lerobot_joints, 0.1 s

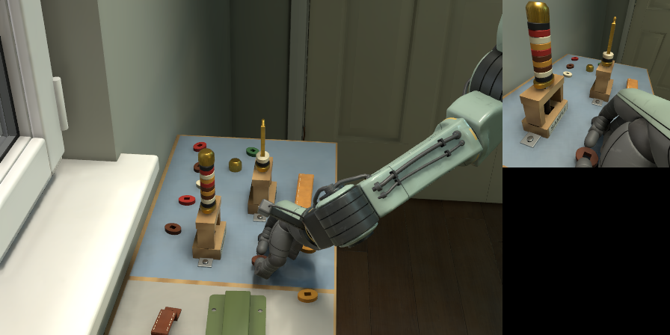R joints -62 6 74 -45 -89 147, 435 291 15, 45 17 -87, 35 -94 -1, 8, tips 23 36 129, 24 73 131, 8 53 82, -13 49 73. Torso joints 772. Camera 33 1152 813, 37 -76 -54, -90 -43 0
{"j1.pos": -61.9, "j2.pos": 5.9, "j3.pos": 73.6, "j4.pos": -44.8, "j5.pos": -88.6, "j6.pos": 146.6, "grip.pos": 7, "thumb_x.pos": 22.6, "thumb_y.pos": 35.5, "thumb_z.pos": 129.3, "index_x.pos": 23.8, "index_y.pos": 72.5, "index_z.pos": 131.3, "middle_x.pos": 8.3, "middle_y.pos": 52.7, "middle_z.pos": 81.9, "ring_x.pos": -13.4, "ring_y.pos": 48.8, "ring_z.pos": 72.9, "t1.pos": 772.1}

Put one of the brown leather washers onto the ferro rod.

{"j1.pos": -60.3, "j2.pos": 0.9, "j3.pos": 84.3, "j4.pos": -46.9, "j5.pos": -85.5, "j6.pos": 138.4, "grip.pos": 0, "thumb_x.pos": 23.1, "thumb_y.pos": 43.6, "thumb_z.pos": 125.5, "index_x.pos": 25.0, "index_y.pos": 63.0, "index_z.pos": 126.9, "middle_x.pos": 8.2, "middle_y.pos": 52.7, "middle_z.pos": 78.6, "ring_x.pos": -13.4, "ring_y.pos": 49.8, "ring_z.pos": 70.3, "t1.pos": 772.1}
